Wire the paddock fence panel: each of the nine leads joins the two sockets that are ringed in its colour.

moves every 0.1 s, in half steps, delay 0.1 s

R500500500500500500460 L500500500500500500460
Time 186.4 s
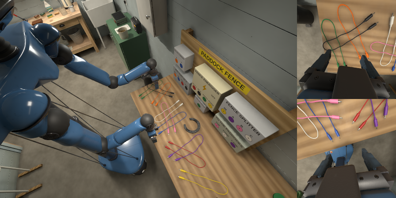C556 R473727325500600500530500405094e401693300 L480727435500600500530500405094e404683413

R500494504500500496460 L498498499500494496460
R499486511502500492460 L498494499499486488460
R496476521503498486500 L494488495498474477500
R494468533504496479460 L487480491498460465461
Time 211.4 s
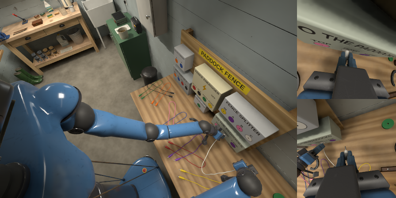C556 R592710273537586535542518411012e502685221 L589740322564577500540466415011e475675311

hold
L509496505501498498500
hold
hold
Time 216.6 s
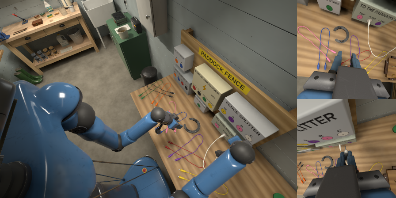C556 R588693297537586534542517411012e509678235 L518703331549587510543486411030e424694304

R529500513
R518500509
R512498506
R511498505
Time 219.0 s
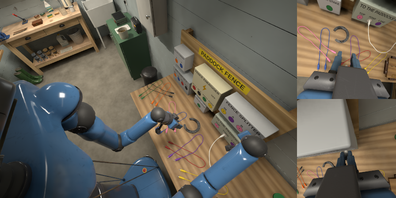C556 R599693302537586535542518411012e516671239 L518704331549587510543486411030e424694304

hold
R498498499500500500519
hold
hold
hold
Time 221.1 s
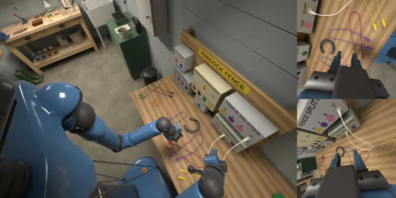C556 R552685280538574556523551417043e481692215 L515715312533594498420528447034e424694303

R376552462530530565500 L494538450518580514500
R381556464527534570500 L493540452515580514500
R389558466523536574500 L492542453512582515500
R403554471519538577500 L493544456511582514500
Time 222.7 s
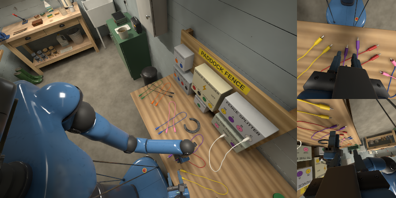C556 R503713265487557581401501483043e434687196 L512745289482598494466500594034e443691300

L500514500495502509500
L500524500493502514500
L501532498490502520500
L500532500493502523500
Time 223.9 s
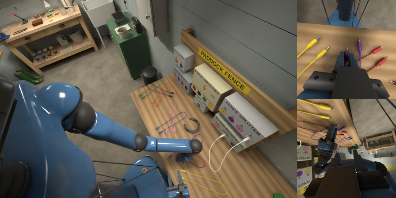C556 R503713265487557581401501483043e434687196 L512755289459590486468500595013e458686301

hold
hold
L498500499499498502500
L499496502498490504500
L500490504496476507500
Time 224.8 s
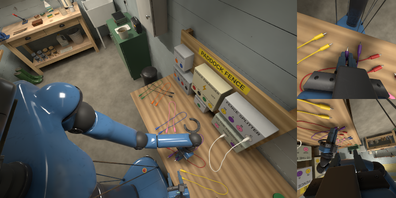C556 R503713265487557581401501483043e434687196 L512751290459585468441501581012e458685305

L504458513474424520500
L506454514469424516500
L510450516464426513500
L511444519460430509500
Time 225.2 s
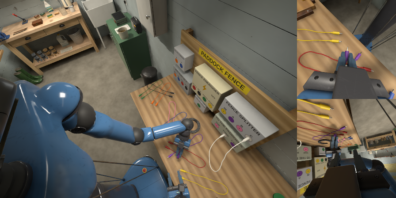C556 R503713265487557581401501483043e434687196 L513742293476571433407502535012e451688311

L514432521453432503500
L515420523449436499500
L515402528444444492500
L514386530440456485500
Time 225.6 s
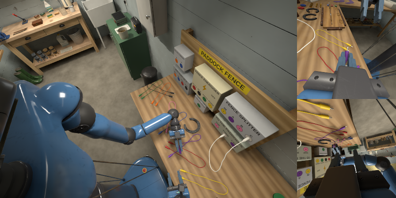C556 R503713265487557581401501483043e434687196 L516727298515543411401502484012e438691312

L510372525436470481500
L504362522434482475500
L495358518438492473500
L486362511445500476500
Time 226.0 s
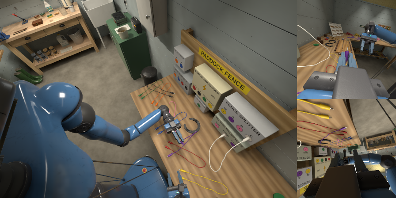C556 R503713265487557581401501483043e434687196 L518700304541496409409500459012e430693310

L474364498455508482500
L465366489467514485500
L460370482480520490500
L456374476491524495500
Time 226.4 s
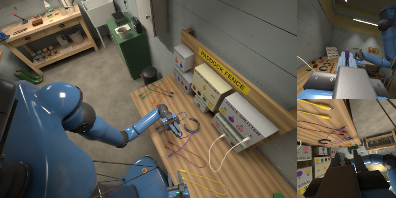C556 R503713265487557581401501483043e434687196 L513670305534460415407499463012e428693308

L456378471496518498500
L460380468500512500500
L466380469500504500500
L475382474
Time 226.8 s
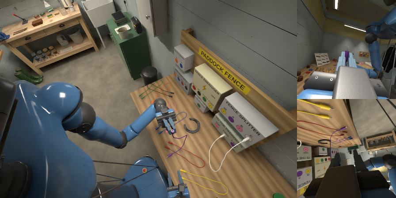C556 R503713265487557581401501483043e434687196 L504643299522457413403499475012e428693308

L483388480499496497500
L490394488
R511502501502502496500 L498400495
R524506501502504492500 L502404496
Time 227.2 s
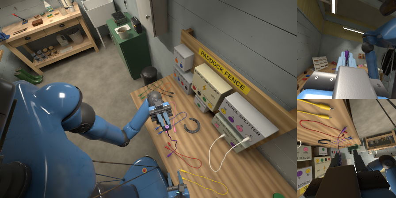C556 R503713265487557581401501483043e434687196 L499619295523457413403500474012e433692311

R535518502503508490500 L503408499
R538532504505510491500 L501418498
R526550502503508495500 L498448499
R507566499500506500500 L498482499
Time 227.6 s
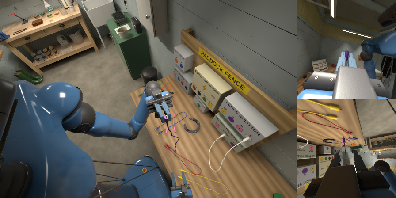C556 R509717266495555583401508488043e435688197 L500599295523457413403500474012e446688320

R480578499496502507500 L500522500
R460582504496496512500 L500554500
R457574510497492510500 L498566499
R465562511496490507500 L498564499
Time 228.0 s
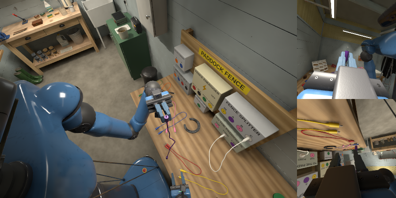C556 R507733266493556582401503489043e435687196 L500602295523456413403500474012e443689318

R480544512496490503500 L500550500
R492528512497492501500 L500532500
R498514508 L500516500
hold
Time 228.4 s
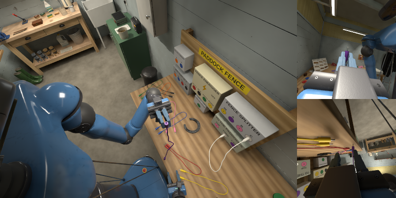C556 R501744269486557581402500482043e438688194 L499613295523456413403500474012e436692313

hold
hold
hold
hold
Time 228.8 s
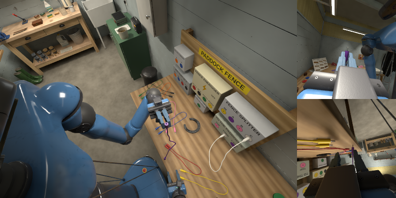C556 R501744269485558580402500482043e438688194 L499614295523456413403500474012e435692312

L503498499
hold
hold
hold
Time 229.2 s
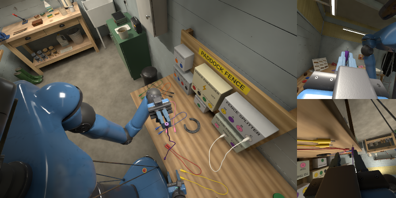C556 R501744269485558580402500482043e438688194 L499614295523456413403500474012e435692313

R494502508501502503500
R489506517499504506500
R482510531497504510500
R476514542498502513500
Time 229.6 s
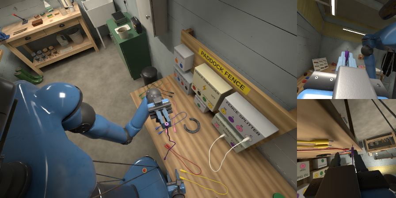C556 R500745271485558580401498483043e439688193 L499614295523456413403500474012e435692313

R473514549498498513500
R473512553499496511500
R475512554500498509500
R477510549500498509500
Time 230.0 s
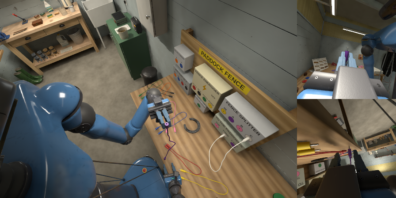C556 R495748281480557579402489483043e445690189 L499614295523456413403500474012e435692313

R484504537501500507500
R490502524500500504460
R494502512501500503460
R498500504499500502460
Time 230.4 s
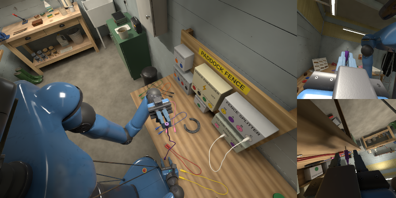C556 R491750290476556579403484482043e451691190 L499614295523456413403500474012e435692313

hold
R500498500500500500470
hold
R499498497501500498500 L501502498
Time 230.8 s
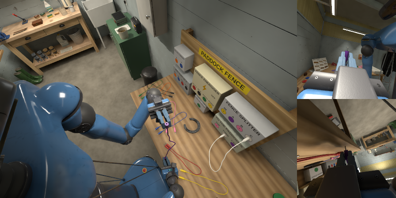C556 R491750290476556579403483483012e452691190 L499614295523456413403500474012e435692313

R495490493502498496500 L509508496502498505500
R487480486502494492500 L522518493505496512500
R481466479504488479500 L535532489511492519500
R478452473503480468500 L546546485514490525500
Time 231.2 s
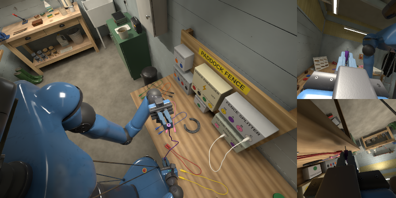C556 R489746288476556579403488479012e448690186 L503617294528460412404495472012e435692312

R481440466503472454500 L556560486517488533500
R490432463501464445500 L564574488519484539500
R507434465499460436500 L570590491520480544500
R525438468497460431500 L572600496523478548500
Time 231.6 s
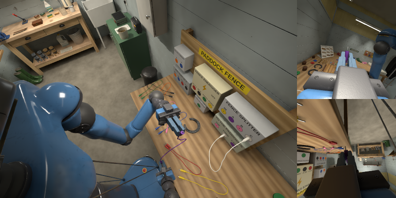C556 R486735282480562576410518461012e443687180 L514629291542477412410478463012e435692311

R543444473492460428500 L568608503524476550500
R559448476487462428500 L563612512526474551500
R573452481483462428500 L555614519526470551500
R582456484478462428500 L547614526524466550500
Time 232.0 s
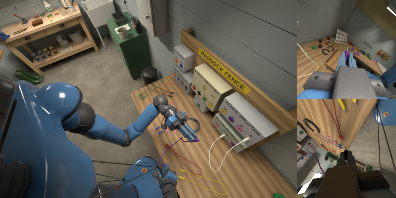C556 R496721275497575567452558433012e442687181 L530655292560516422434455440012e436692310

R591462488472462432500 L538614535524464550500
R595468494467462436500 L528610541525464548500
R597474500463460441500 L519604550527462545500
R596480506460460446500 L511598557526458542500
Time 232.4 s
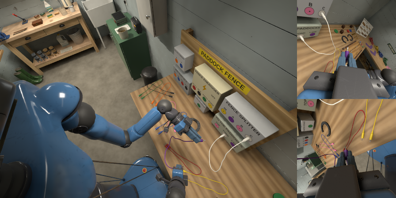C556 R513714272517582554499555416012e449690188 L537677298566547442467449421012e436692309

R593492516463466454500 L504590563527456540500
R588504525470474462500 L498578566527458536500
R587520533478480473500 L494566569528458530500
R587536540487488482500 L495554567528460525500
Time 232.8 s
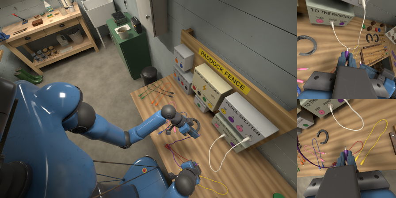C556 R534712276535585538536525410012e462693201 L538697312561575474508461408012e436692307

R591550542495496488500 L509540561521466520500
R593560543500500496500 L527530557515474514500
R595564544 L546524550511484510500
R592562544502502501500 L558518545506490505500
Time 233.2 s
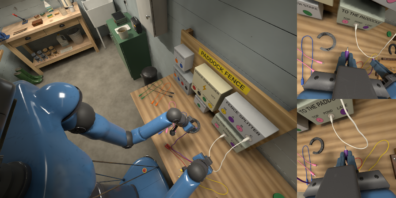C556 R554722285541584534543515411012e473693212 L540706325551586501537479409012e441691308

R589560541 L561512538503494504500
R582554537504502502500 L558508532
R568544530 L552504526499500502500
R554534525 L544502520496500503500
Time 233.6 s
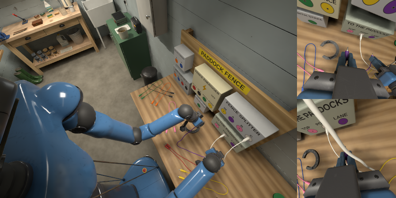C556 R574735294541584534542516411012e488690222 L554710334548588506542483411012e453687311

R538522517503502499500 L532500512
R524512510 L521500508
R509506505 L509500505500500500500
R499502502503500499500
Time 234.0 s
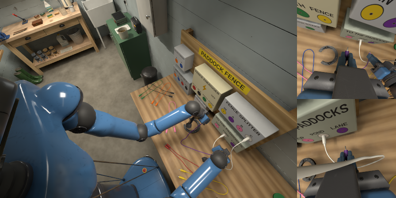C556 R583740298541584535542517411012e496686228 L562711338547588505542482411012e461683314

R497500501
hold
hold
hold
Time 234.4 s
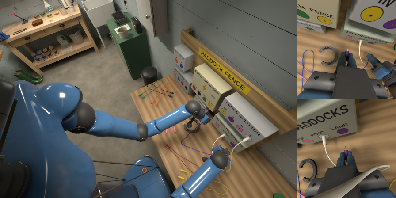C556 R583740298542583536542518411012e496686228 L561711338547588505542482411012e461683314

hold
R500500500
hold
hold
hold
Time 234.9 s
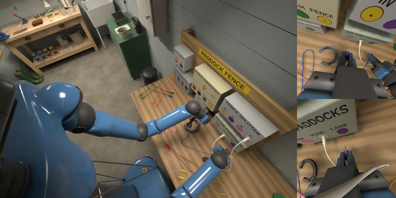C556 R583741298542583536542518411012e496686228 L561711338546588505542482411012e461683314

R518500509498500504500
R537500519
R543498522496500503500
R538500517
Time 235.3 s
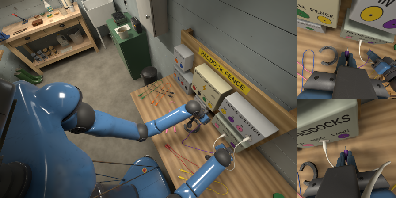C556 R588741301540585535542518411012e500683231 L561711338547588505542482411012e461683314

R529498513500500500500
R519498507 L498498499
R513498505
R511498505
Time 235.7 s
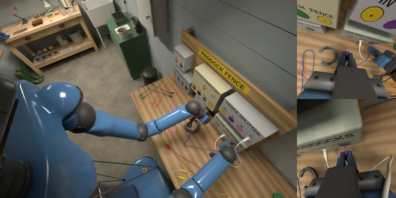C556 R594741304540585535541517411012e507679235 L562711338546588505542482411012e461683314

R507498504
hold
R502500501
hold
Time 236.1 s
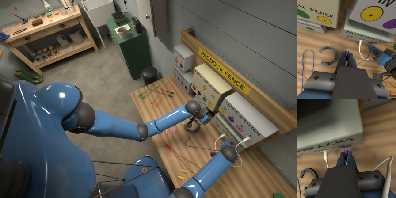C556 R595741304540585535542517411012e509677236 L561711338547588505542482411012e461683314

hold
R507498504501500498500
R516498508
R521496511502500496500
R523494512
